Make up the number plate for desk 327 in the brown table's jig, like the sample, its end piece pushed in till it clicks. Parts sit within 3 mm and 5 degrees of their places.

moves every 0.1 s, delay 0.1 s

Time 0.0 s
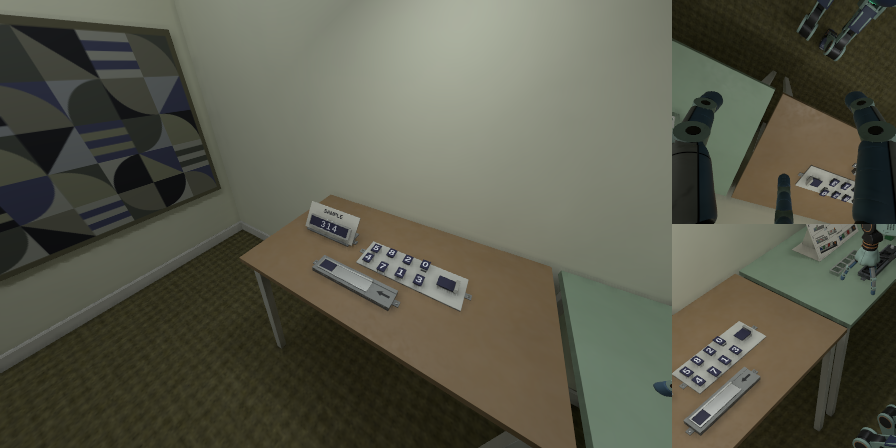C535 R620600264499600501421499562142t500418647i571541647m429541647e553515212

hold
B501501500
B503505500
B506510500
B508514500
B511518500
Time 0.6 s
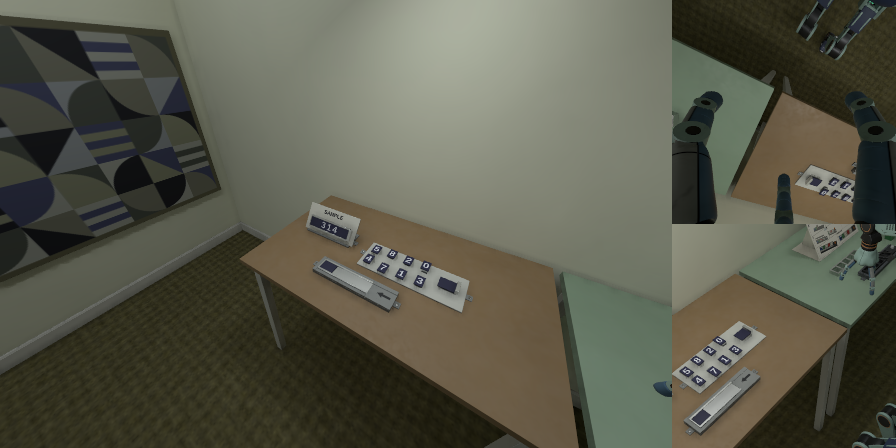C535 R620601264499600501421499562142t500418647i571541647m429541647e553515213

B514523500
B516526500
B518530500
B519533500
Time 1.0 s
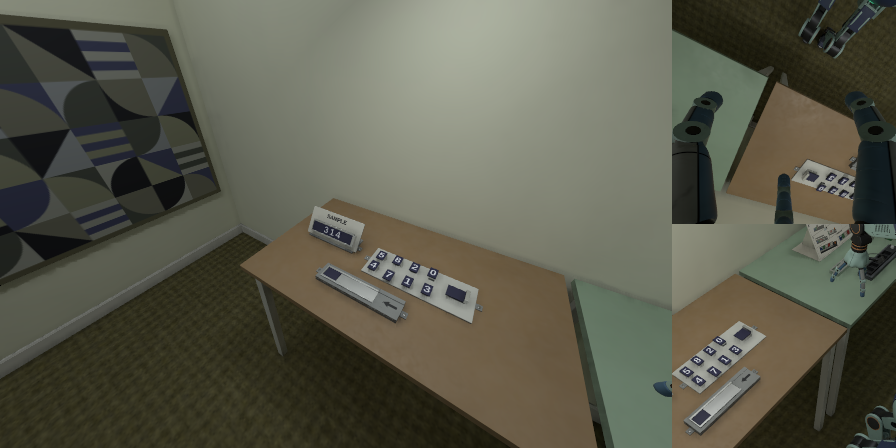C535 R620600264499600501421499562142t500418647i571541647m429541647e553515213

B520534500
B521536500
B522537500
B522537500
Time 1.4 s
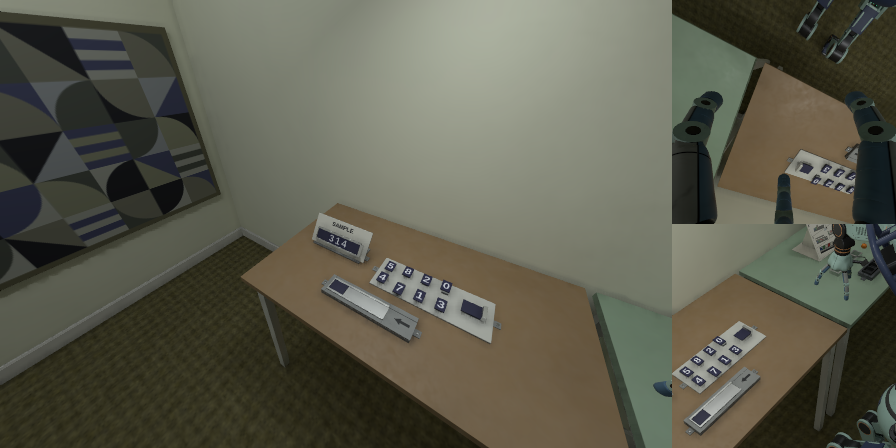C535 R620600264499600501421499562142t500418647i571541647m429541647e553515212

B522537500
B522536500
B520534500
B519532500
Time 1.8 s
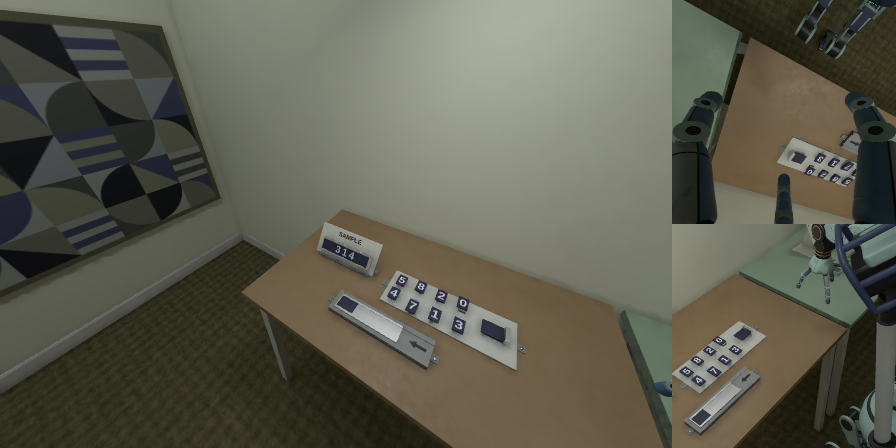C535 R620600264500600501421499562142t500418647i571541647m429541647e554514212

B518529500
B516527500
B514523500
B511519500
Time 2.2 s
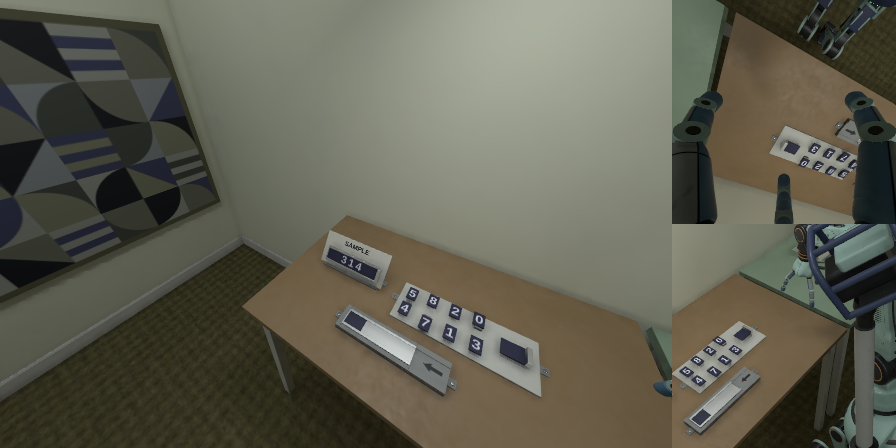C535 R620600264499600501421499562142t500418647i571541647m429541647e553514212

B509515500
B506510500
B503505500
hold
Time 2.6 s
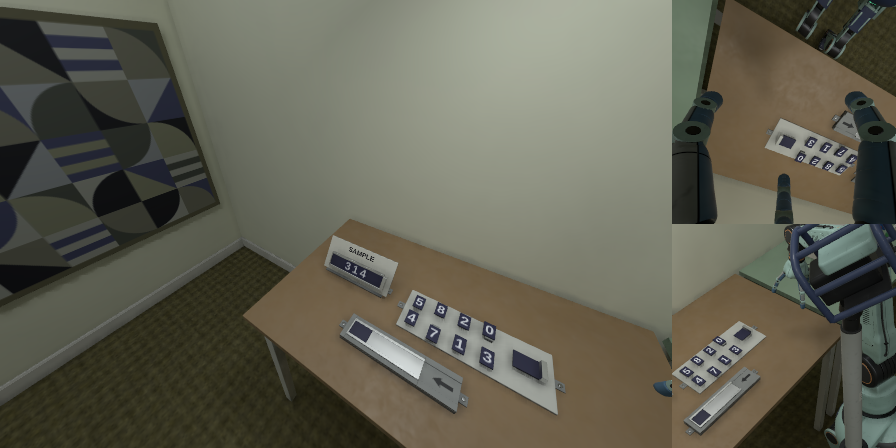C535 R620600264500600500421499562142t500418647i571541647m429541647e554514212

hold
hold
hold
Rt500503499i498499499m502499499
Rt500508502i490494503m510494503
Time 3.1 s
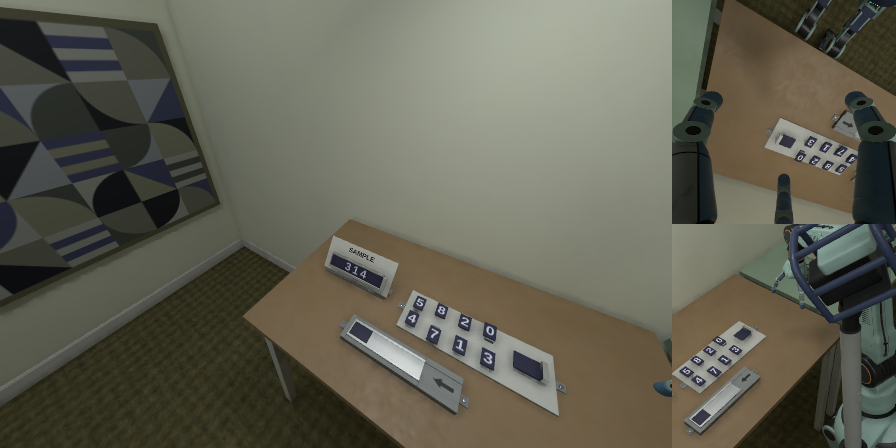C535 R620600264499600501421499562142t500418647i571541647m429541647e553515212

Rt500514504i480489506m520489506
Rt500516504i480489505m520489505
Ri480489503m520489503
Rt500508501i480488501m520488501
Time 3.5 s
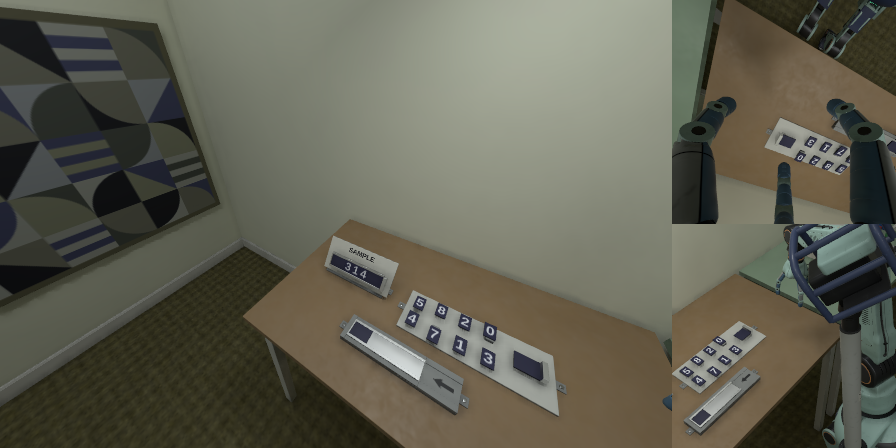C535 R620600264499600501421499562108t500434650i552530652m448530652e553515212

Rt500507499i480488499m520488499
Rt500507499i481489498m519489498
Rt500508499i481489496m519489496
Rt500511498i484491495m516491495
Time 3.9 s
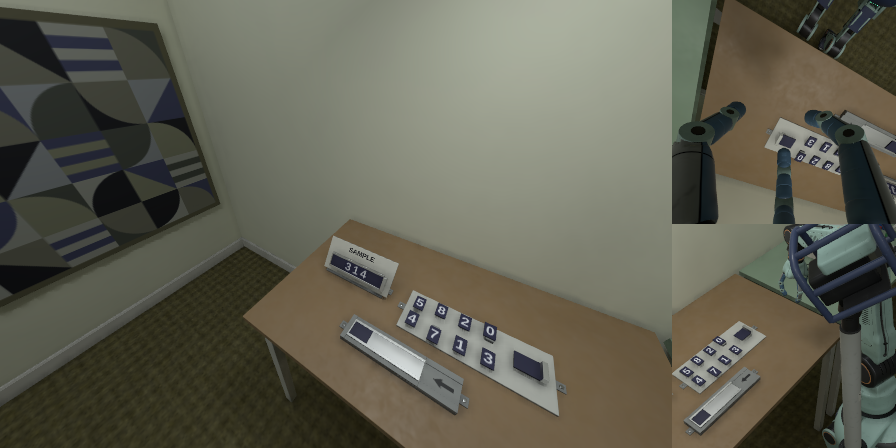C535 R620600264499600501421499562066t500444650i529517651m471517651e553515212

Rt500512497
hold
R500500501500501500500t500502499
R499500504500507500500t500501499
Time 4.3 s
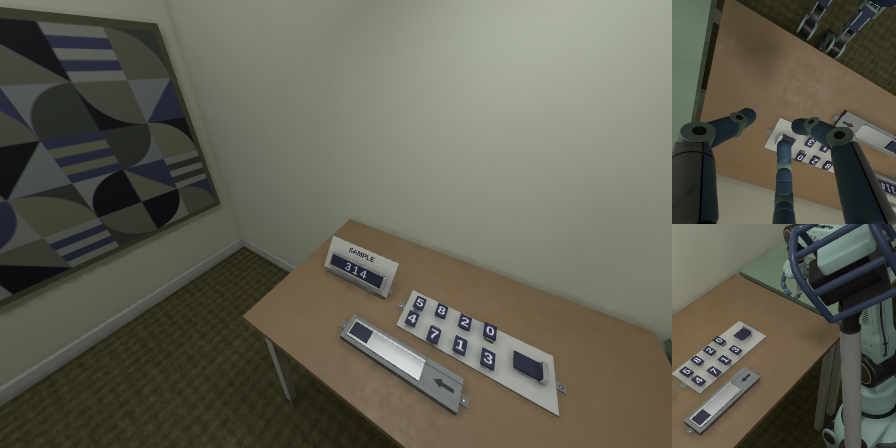C535 R620600264499600501422499562038t500456647i516509647m484509647e553515212

R498501508500515500500
R496503515500527499500
R495505523500539499500
R493510531500546500500
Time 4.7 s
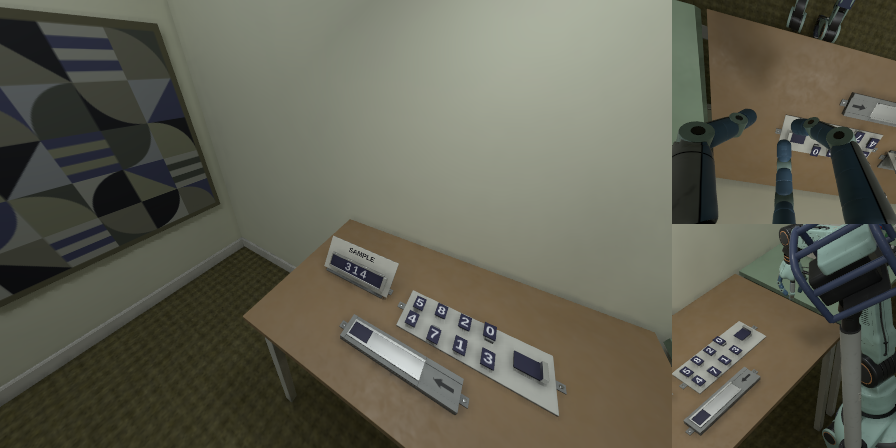C535 R619601269500600500444500583037t500457646i515509647m485509647e554515214

R491515536500548500500
R491518537500549500500
R491521538500550500500
R491524537500551500500
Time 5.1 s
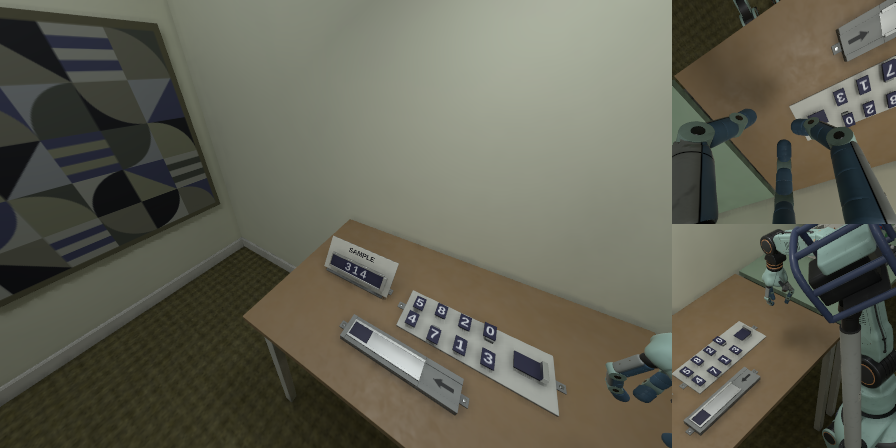C535 R615608284500600499514501599037t500457646i515509647m485509647e559518221

R492526535501550500500
R492528533501549500500
R492529532501550500500
R493531532501550500500
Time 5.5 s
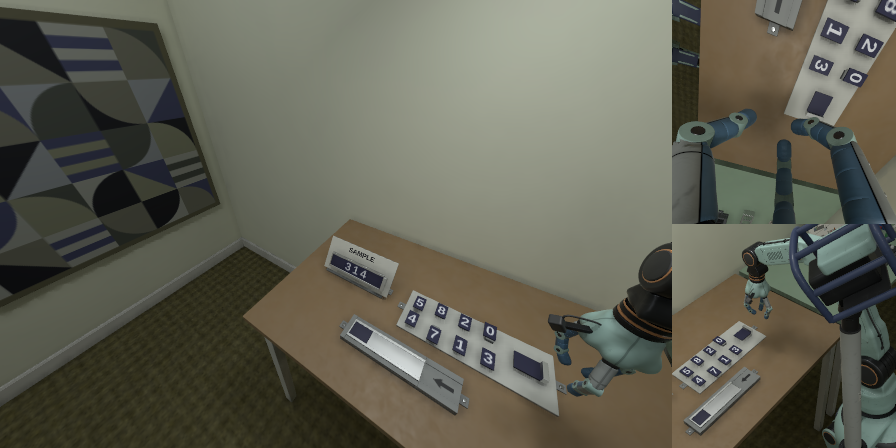C535 R611620299498600498577502564037t500457646i515509647m485509647e565524232

R493533530501550500500
R494534526501549500500
R494535524501548500500
R495537520501543500500
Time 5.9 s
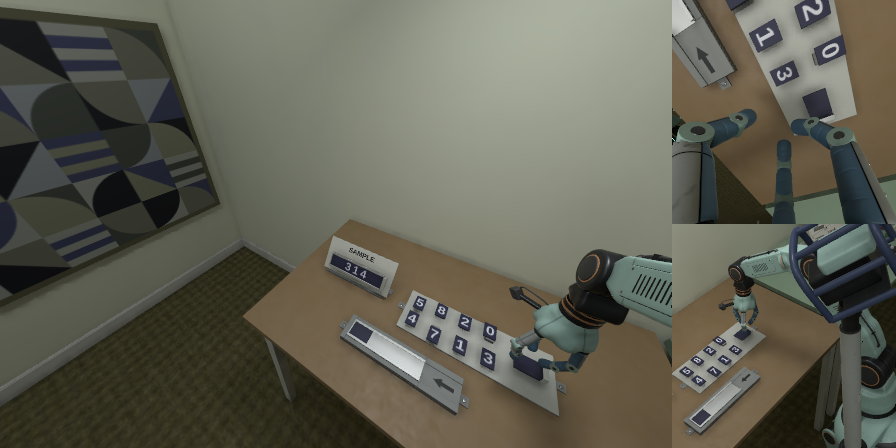C535 R608634312497600499600503493037t500457646i515509647m485509647e569532244

R496538516502537500500
R498533511502526500500
R499527506501517500500
R500518503501508500500
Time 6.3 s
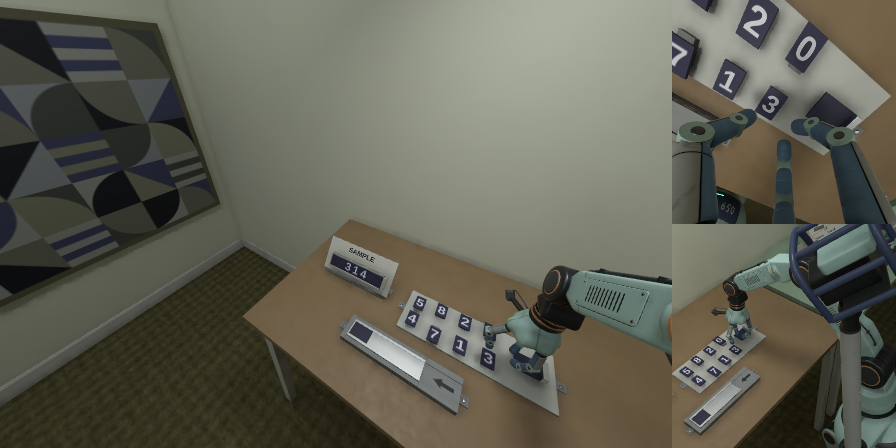C535 R607649318497600501585503448037t500457646i515509647m485509647e572540252

R500512501
hold
hold
R500500500
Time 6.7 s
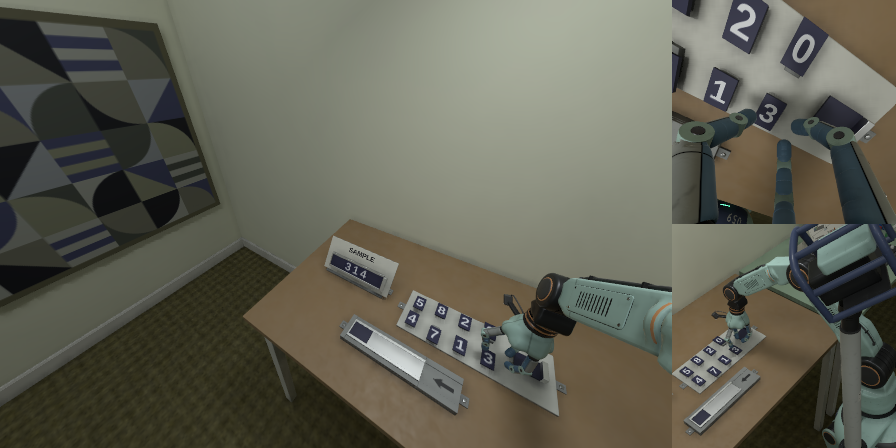C535 R606654319497600502583504444037t500457646i515509647m485509647e573543254

hold
R499501500
R498505500
R496509501
R496514502500501500500
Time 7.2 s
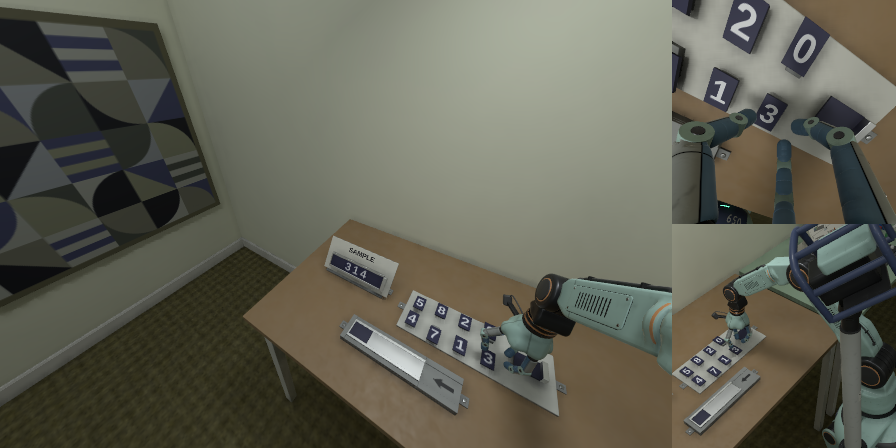C535 R606655319497600502583504444037t500457646i515509647m485509647e573543254

R496517502
R497515501
R498511500
R499506500
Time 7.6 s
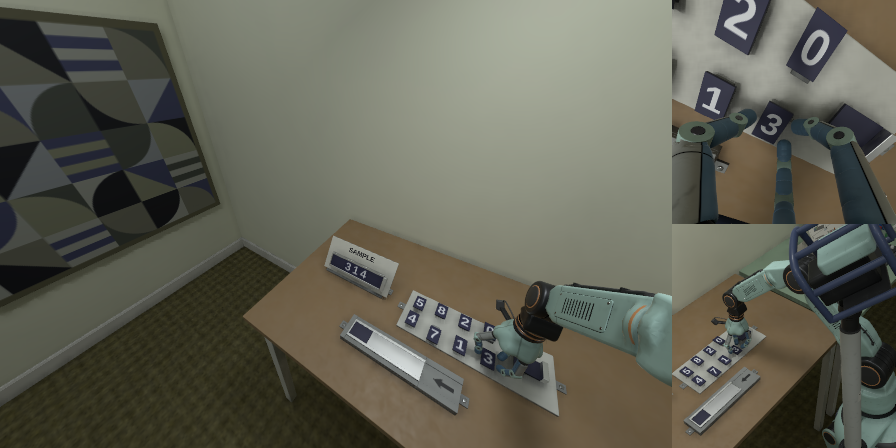C535 R604661319497600502582503443037t500457646i515509647m485509647e574546257

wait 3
Rt500502501
hold
hold
Rt500503501
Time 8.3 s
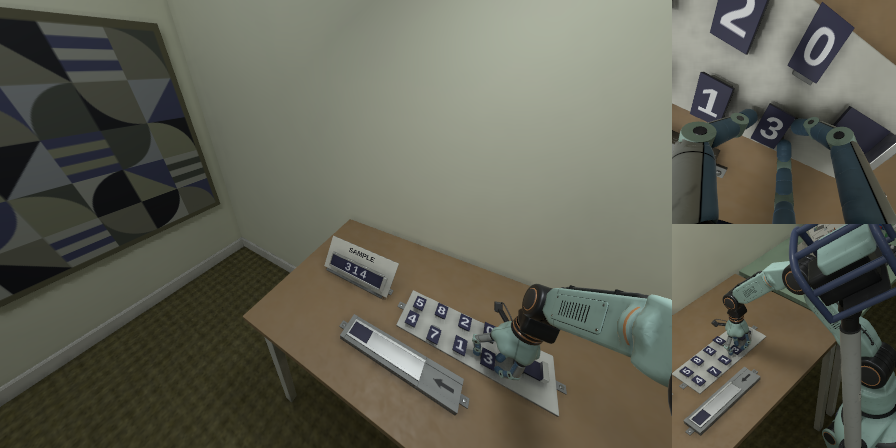C535 R604663319497600502582504443036t500458647i515509647m485509647e574546257

Rt500503501
Rt500504500
Rt500505500
Rt500505500
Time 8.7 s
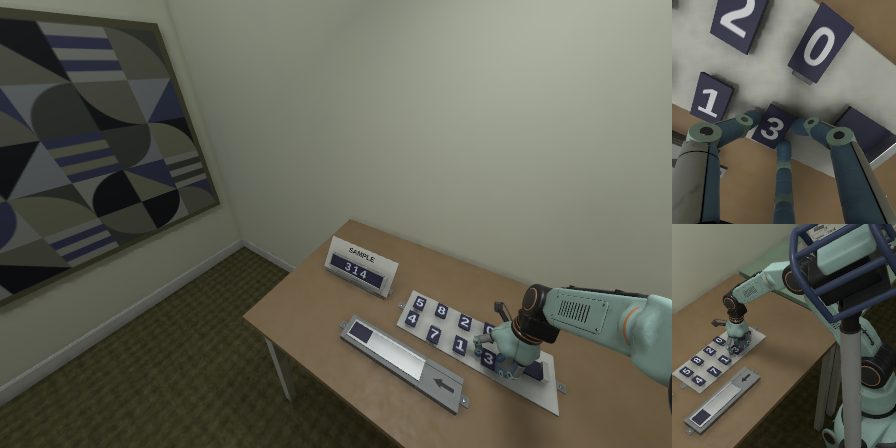C535 R604663319497600502582504443033t500462648i515509647m485509647e574546257

hold
Rt500505499i499499500m501499500
Rt500505499i499497500m501497500
hold
R500499500i500496500m500496500
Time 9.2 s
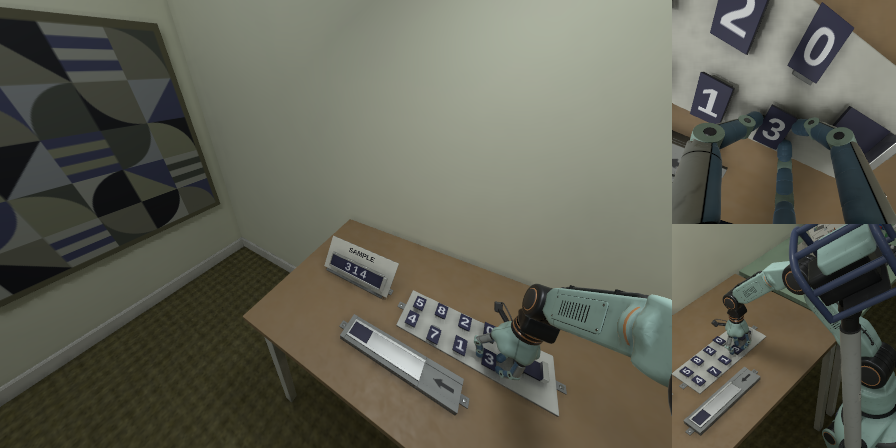C535 R604663319497600502582504443032t500465648i515510647m485510647e574546257

R499494499i499496499m501496499
R495487498
R483480493
R471477488
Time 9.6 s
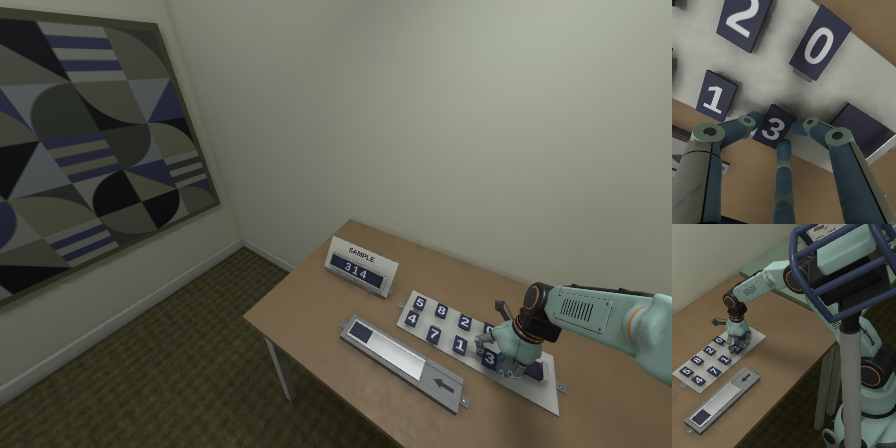C535 R603660319497600502582504443031t500464648i515509647m485509647e573544256

R461482484
R456491482
R454500481
R455506481499499501500
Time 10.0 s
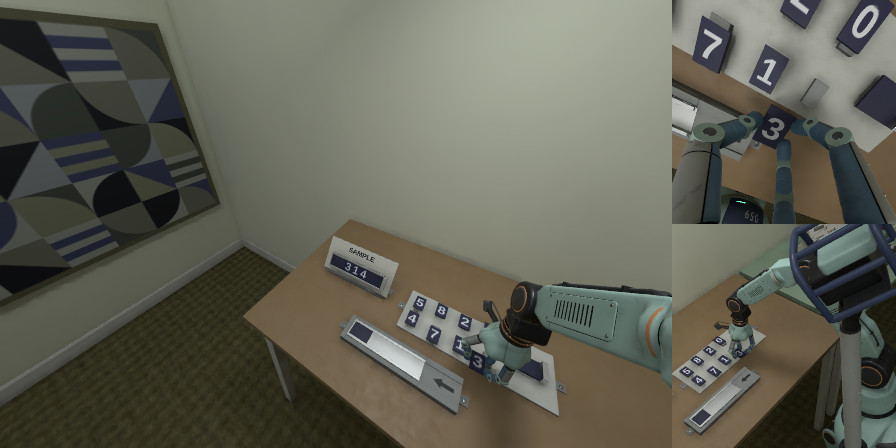C535 R587653312498600503582503443031t500464648i515509647m485509647e564534249

R461513484
R471518488
R483517493
R493513496
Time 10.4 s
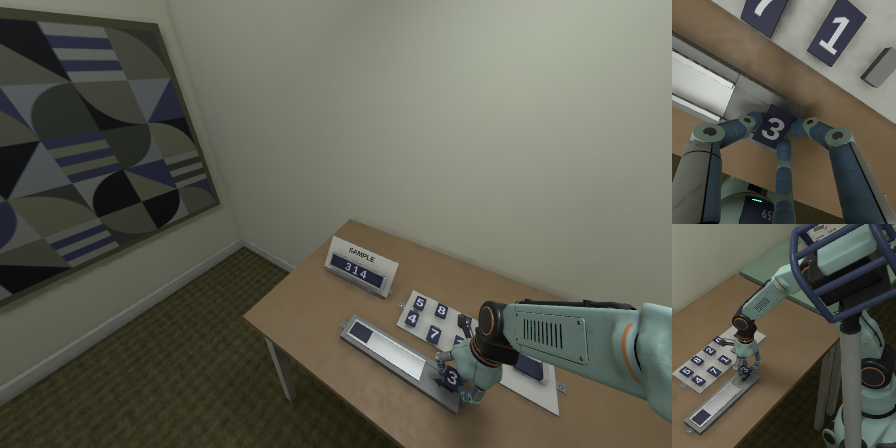C535 R571658305497600502583503444031t500464648i515509647m485509647e559531247

R498508499
hold
R500500500
hold
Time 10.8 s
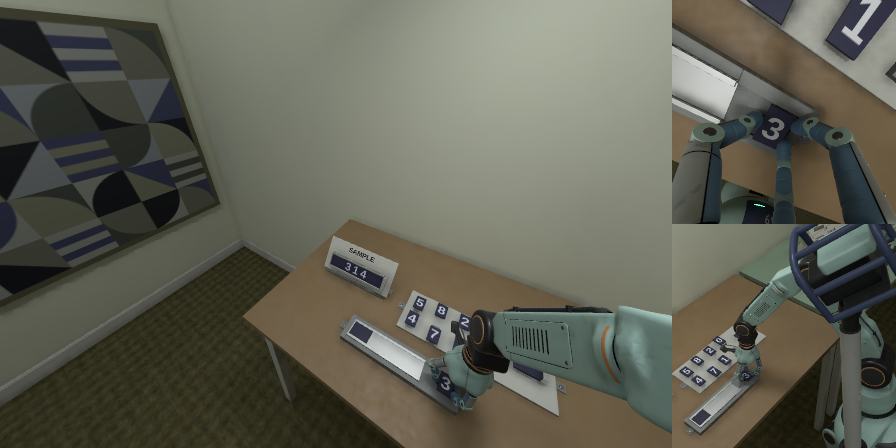C535 R569662304497600502583503444031t500464648i515509647m485509647e559532249

Rt500496500i500500499m500500499
hold
Rt500495500i501500499m499500499
Rt500495500
Rt500497499i500500501m500500501
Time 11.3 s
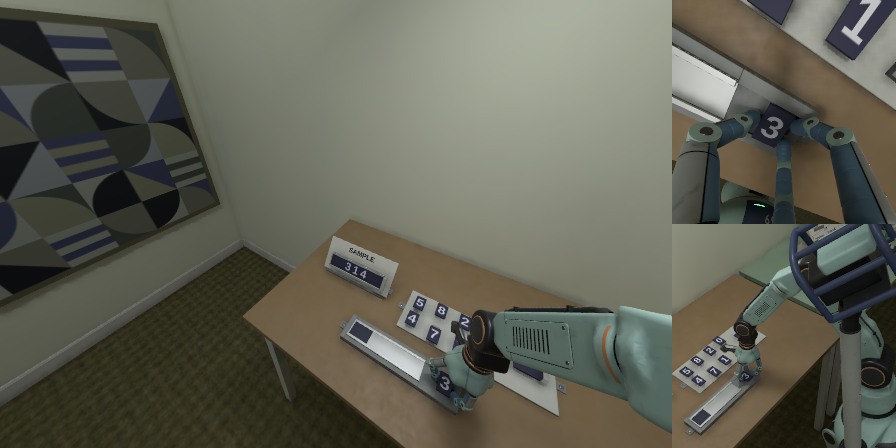C535 R569661304497600502583503444034t500460648i515509646m485509646e559532249

Rt500498499
Rt500499499
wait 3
R497500502
R494500505
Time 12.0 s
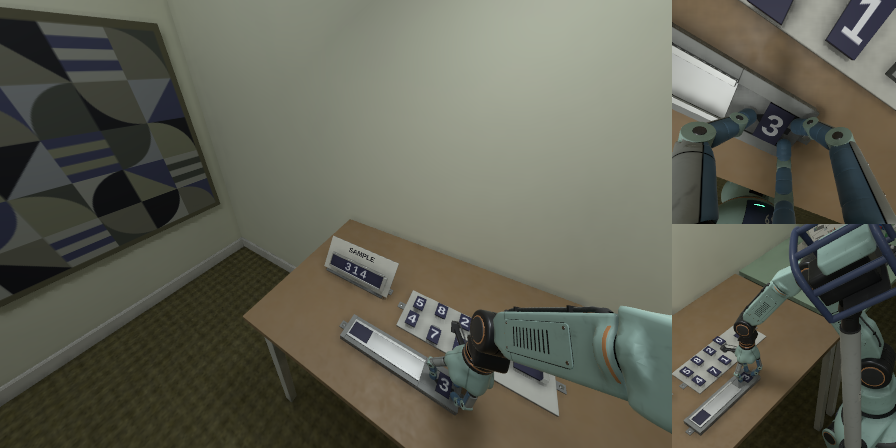C535 R569661304497600502583503444036t500456647i515509647m485509647e559532249

R489500508
R484500511
R482500512
R481500512500501500500
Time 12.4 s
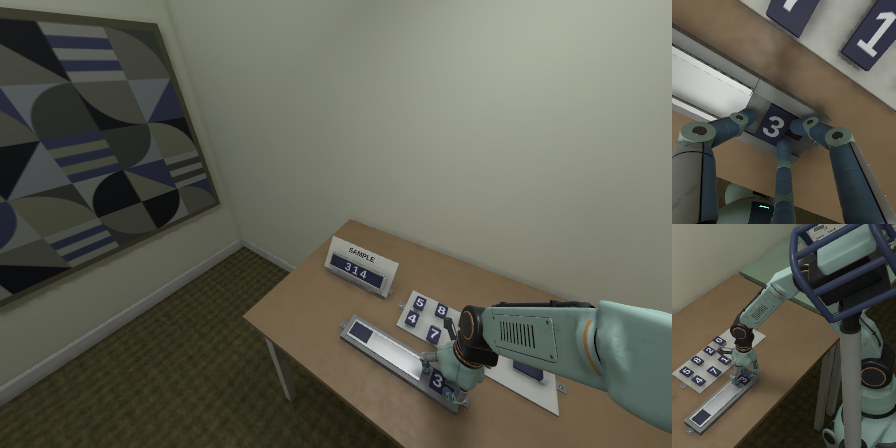C535 R564661308497600501583503444036t500456647i515509647m485509647e557533250

R481500512
R483500512
R487500509
R492500506501500500500
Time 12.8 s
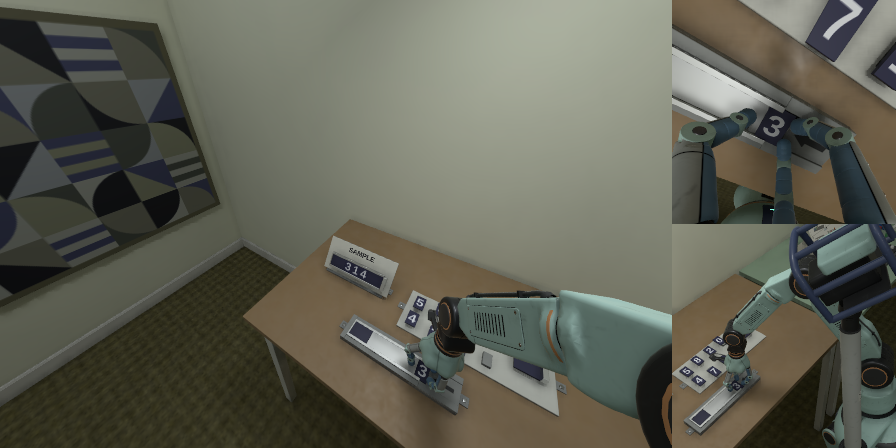C535 R556661313497600501582503443036t500456647i515509647m485509647e553534253

R496500503
hold
hold
hold
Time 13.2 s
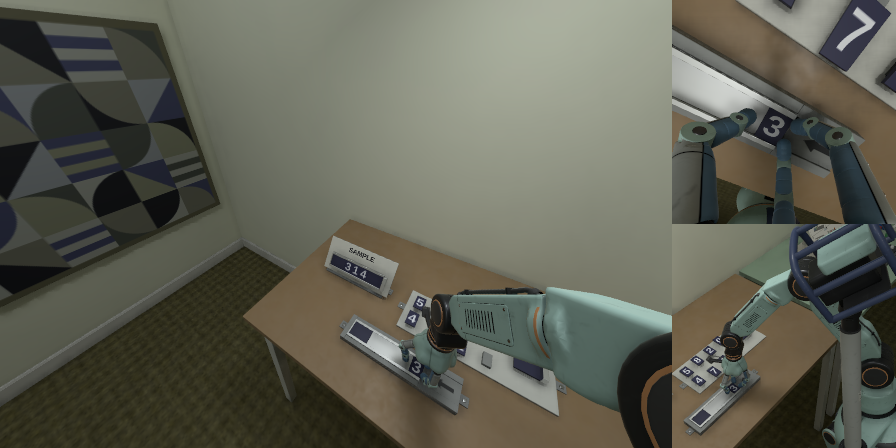C535 R554661315497600502582503443036t500456647i515509647m485509647e552535254

R504494501
R509489503
R520486510
R531485518
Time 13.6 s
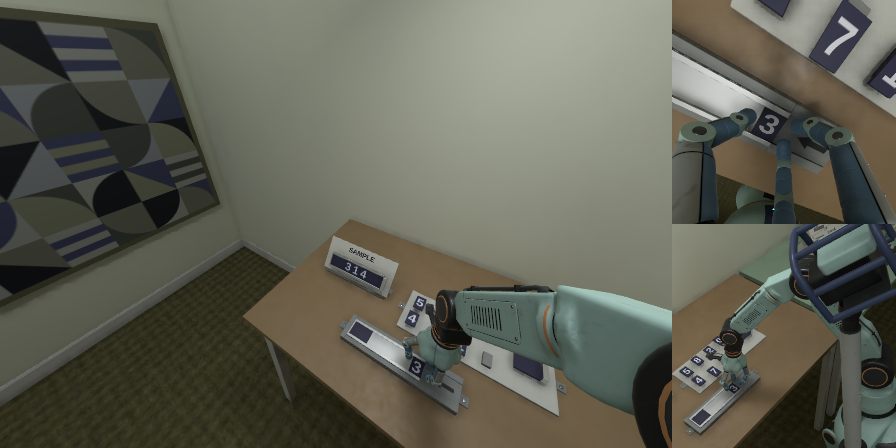C535 R557658316497600502582504443036t500456647i515509647m485509647e553534253

R538488524
R540493527
R542496529
R542498529
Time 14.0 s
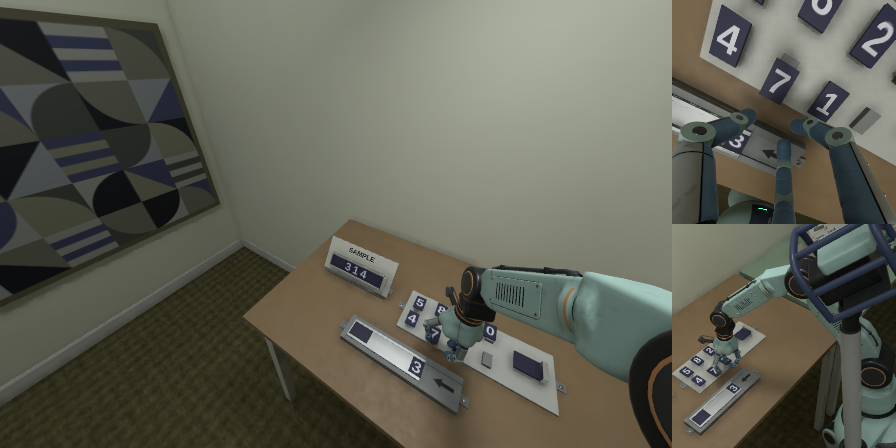C535 R573654326497600502582504443036t500456647i515509647m485509647e559538256

R541500528
R541502529500499499500
R540504528
R536505526
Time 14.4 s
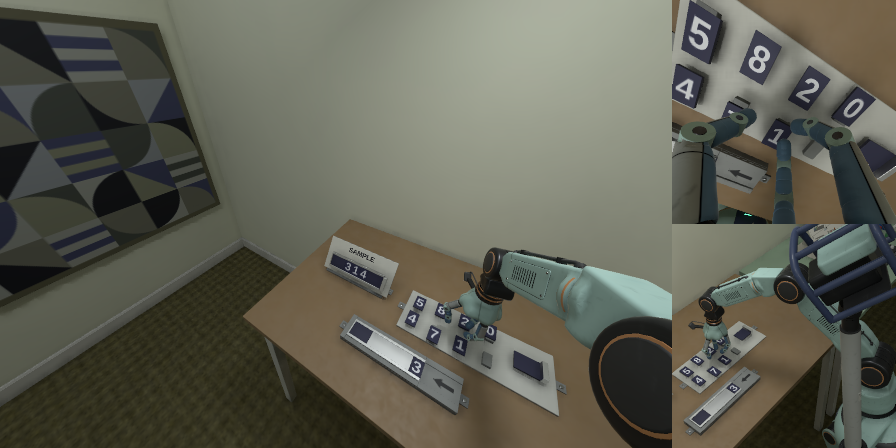C535 R591654339497600501583503444036t500456647i515509647m485509647e566550264

R525506518
R515506511
R507503505
hold
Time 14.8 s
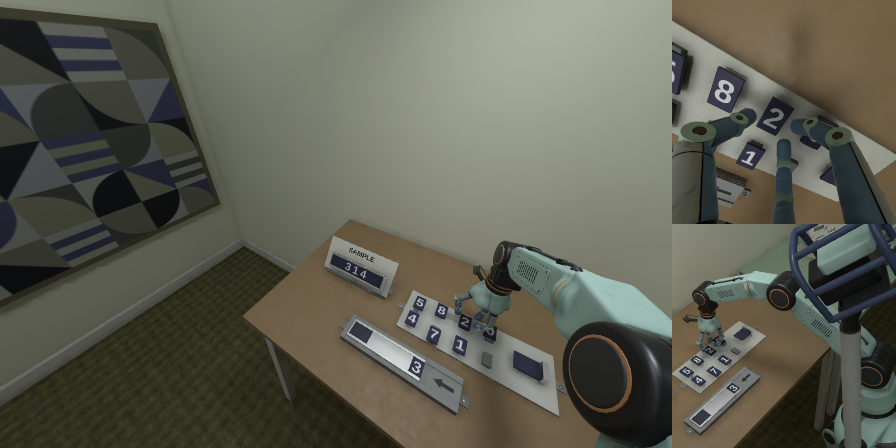C535 R601656346497600502583503444036t500456647i515509647m485509647e572562270

hold
hold
R500504499
R500508499500501500500
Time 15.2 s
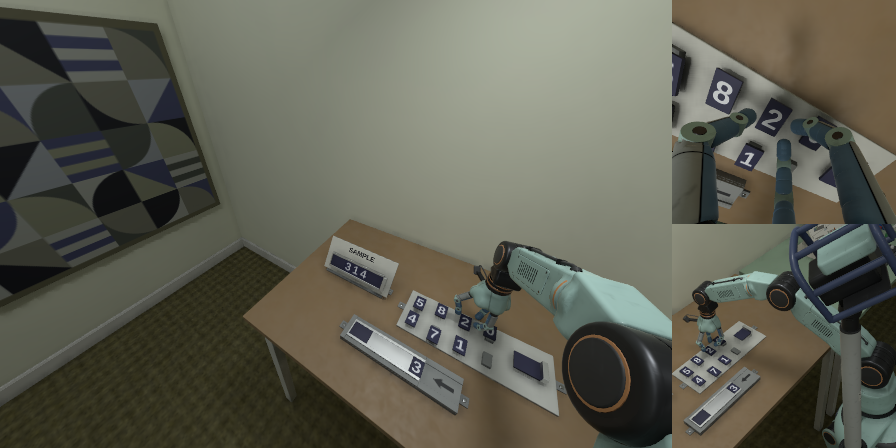C535 R601656346497600502583503444036t500456647i515509647m485509647e572562270

R500511499
R499512499
R499511499
R499508500
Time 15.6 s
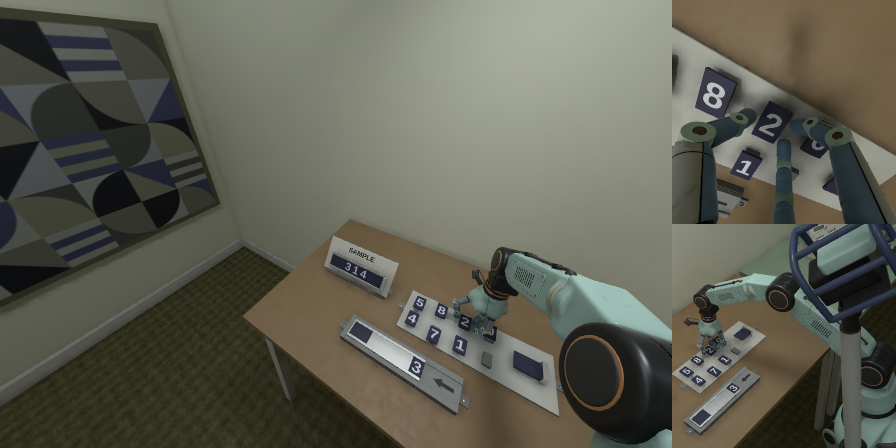C535 R601661345497600502582503443036t500456647i515509647m485509647e572563270

hold
R500501500
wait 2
Rt500503501
hold
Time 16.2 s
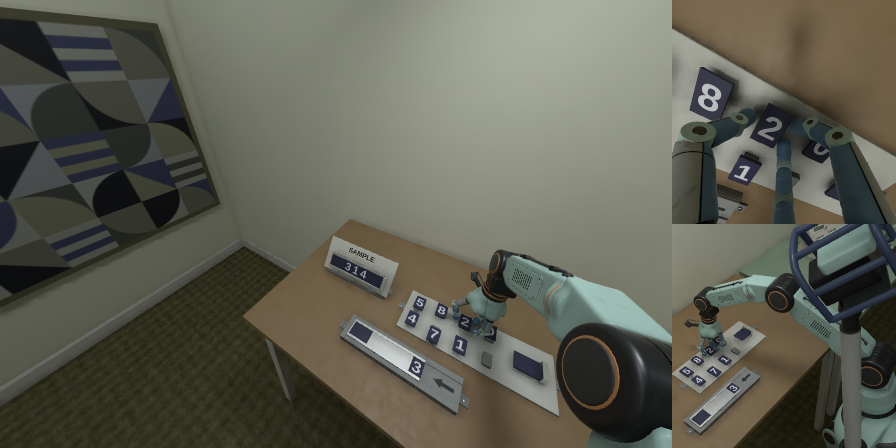C535 R601663346497600502582503443036t500456647i515509647m485509647e572564271

Rt500503501
Rt500504500
Rt500505500
Rt500505500
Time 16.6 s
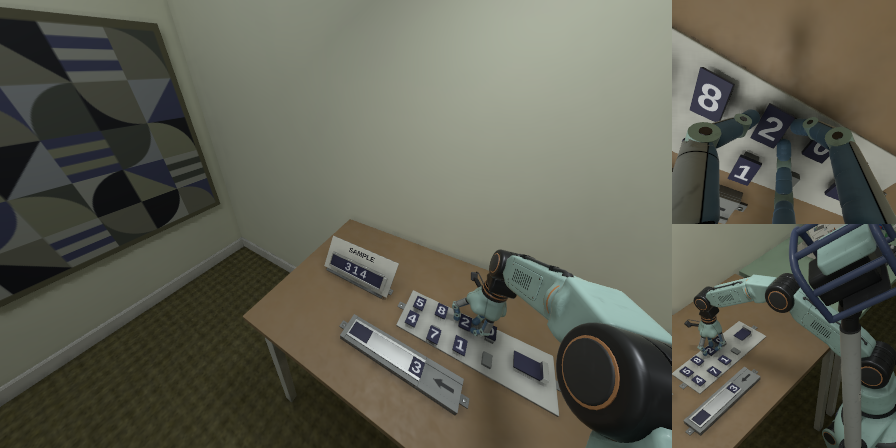C535 R601663346497600502582503443033t500461648i515509647m485509647e572564271

Rt500505500
Rt500506499i500500499m500500499
Ri501499499m499499499
hold
Ri501497499m499497499
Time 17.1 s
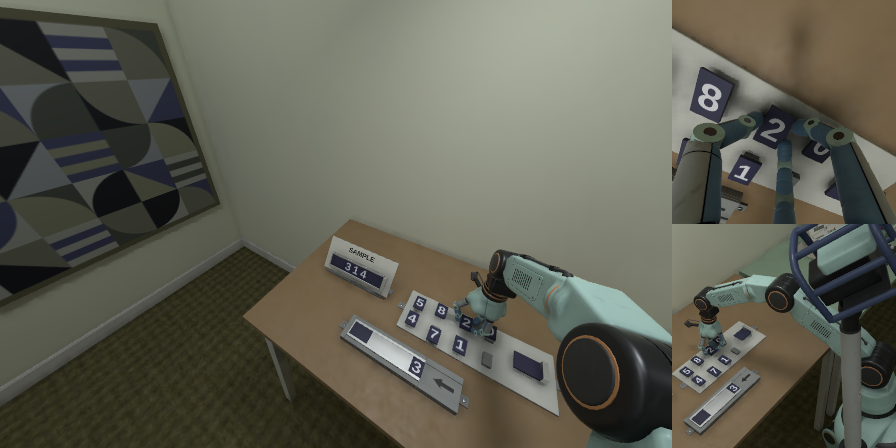C535 R601663346497600502582503443032t500465648i515510647m485510647e572564271

Ri500496500m500496500
R499499500
R498494498
R496487494
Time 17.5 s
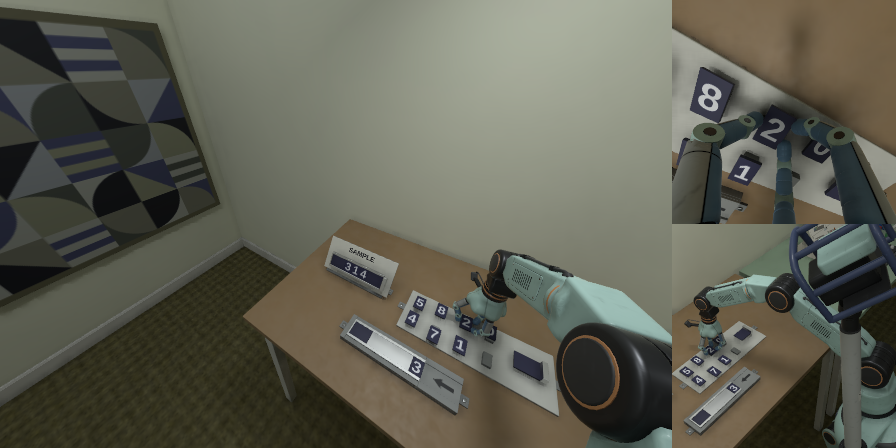C535 R601663346497600502582503443032t500465648i515509647m485509647e572564271

R488482484
R479479473
R472482465
R469489461
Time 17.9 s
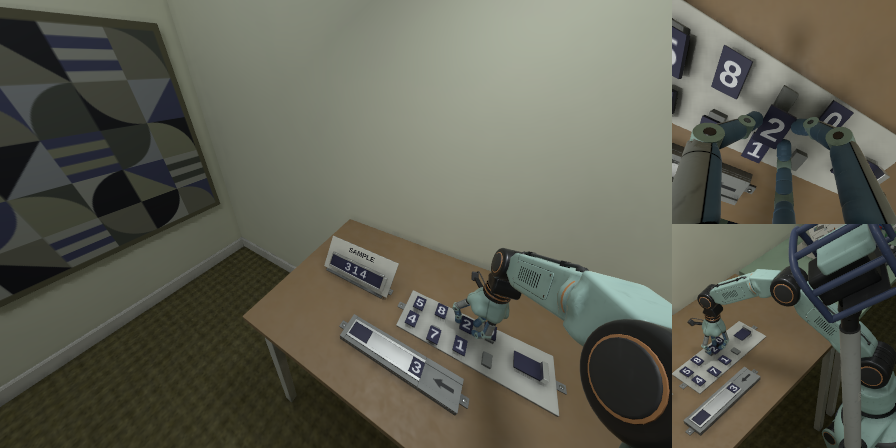C535 R596655339498600502582503443031t500464648i515509647m485509647e569553265

R468495459
R468499458
R468504458
R469508461
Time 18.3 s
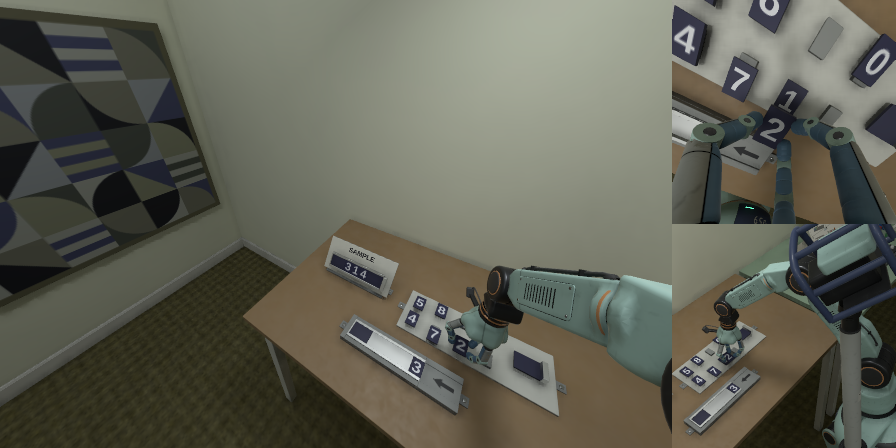C535 R582653321498600503582503443031t500464648i515509647m485509647e563537253

R473513466
R478517473
R487516484
R495513493500500501500
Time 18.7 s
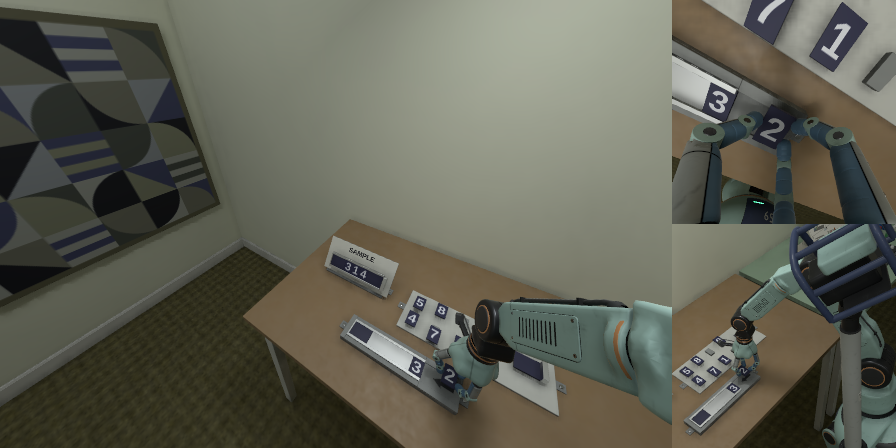C535 R570658306498600502582503443031t500464648i515509647m485509647e558531247

R498508498
hold
R500500500
hold
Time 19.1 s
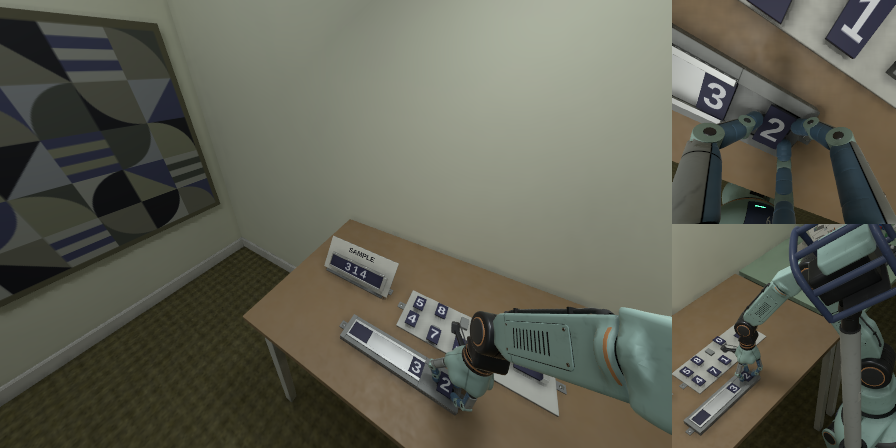C535 R569662304497600502582504443031t500464648i515509647m485509647e559532248

Rt500496500i499500500m501500500
Ri499499499m501499499
Rt500495500
Rt500495500
hold
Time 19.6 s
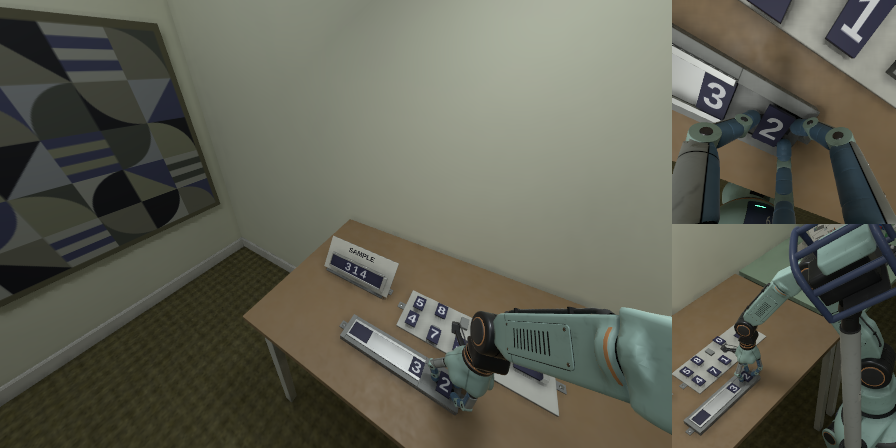C535 R569662304497600502582504443033t500460648i514508646m486508646e559532248

Rt500498499
Rt500499499i501501501m499501501
hold
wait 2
R497500502
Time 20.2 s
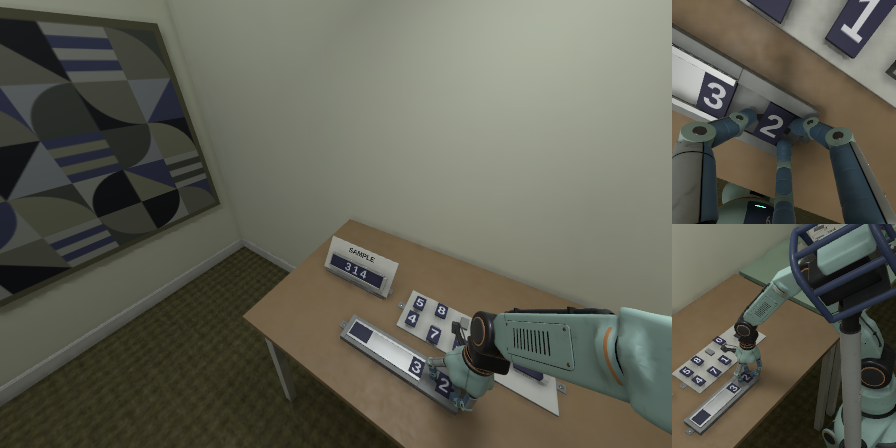C535 R569662304497600502582504443036t500456647i515509647m485509647e559532248

R493500505
R488500508
R485500511
R483499513
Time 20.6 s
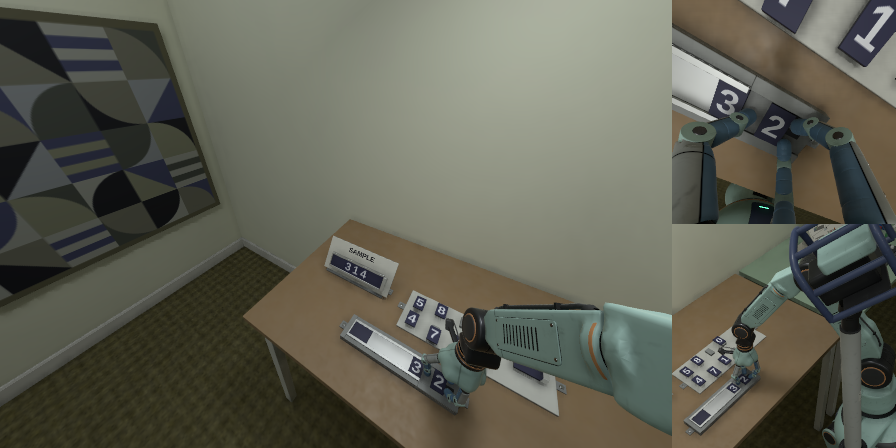C535 R565662307497600502582504443036t500456647i515509647m485509647e557532249

R481499513
R481500512
R483500512
R487500510
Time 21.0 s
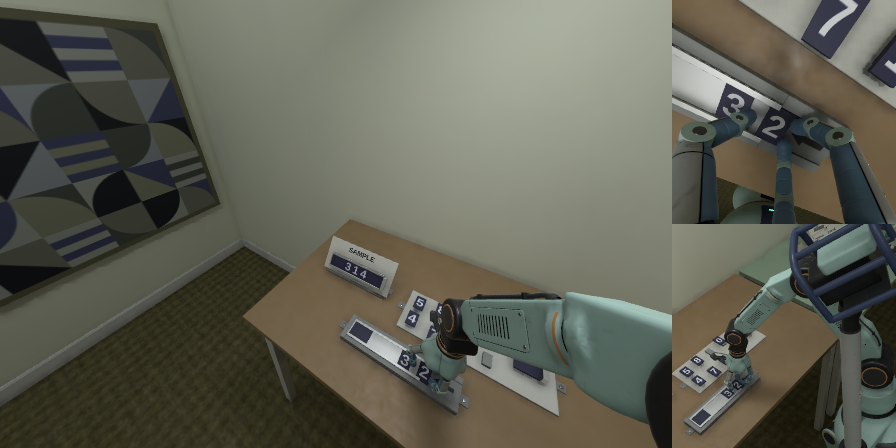C535 R557661312497600502582503443036t500456647i515509647m485509647e554534252

R492500506
R496500503
hold
hold
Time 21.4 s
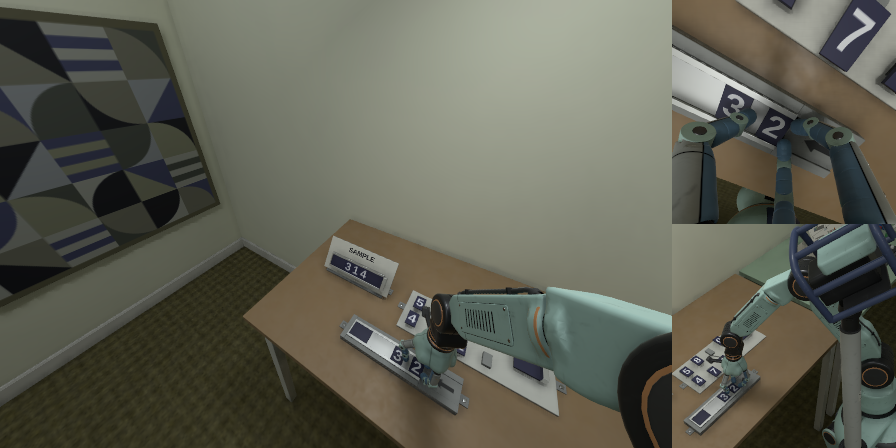C535 R554661315497600502582504443036t500456647i515509647m485509647e552535254

hold
R502495500
R505489502
R513484510
R521483520
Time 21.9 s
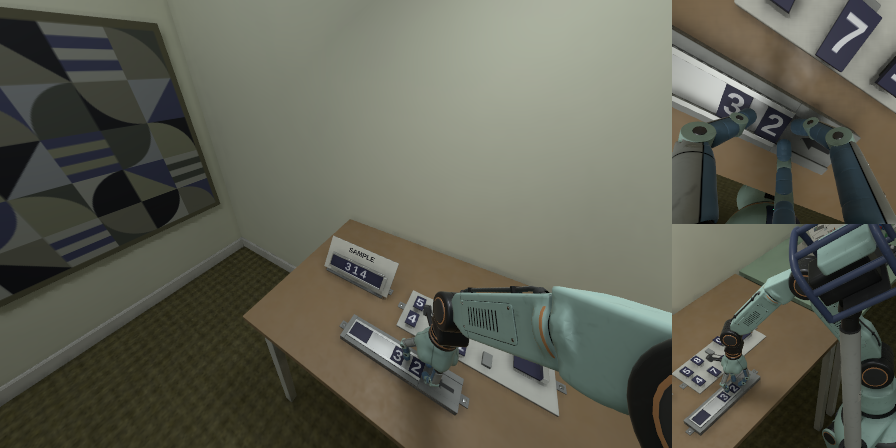C535 R555659315497600502582504443036t500456647i515509647m485509647e553534253

R527487528
R529494533
R527501533
R525505531
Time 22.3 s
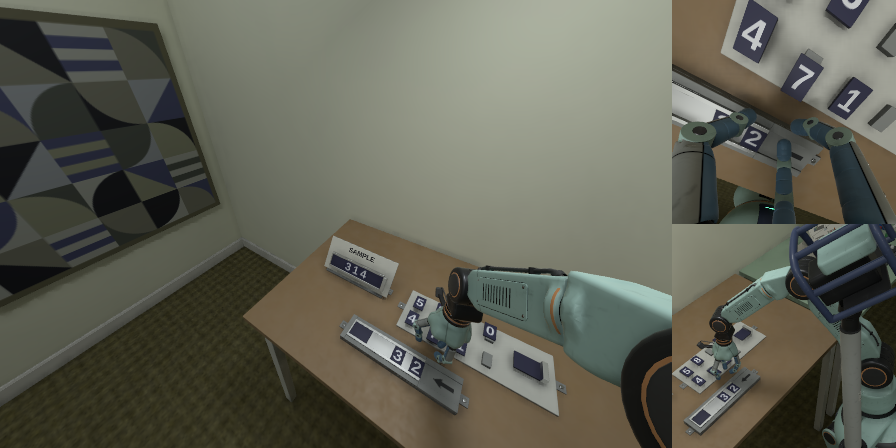C535 R565654326497600502582504443036t500456647i515509647m485509647e556538257

R517506522500499499500
R509506512
R504504505
hold
